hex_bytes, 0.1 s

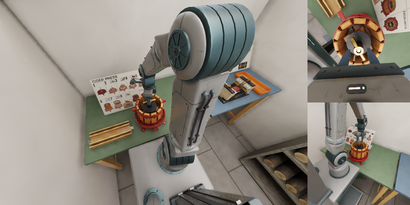R -29 525 420, 1 100 0, 5 0 100, 51. Base. Camera 763, 0 80 60, 100 0 0

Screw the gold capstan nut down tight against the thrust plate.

76E86B78C800800800477800800800
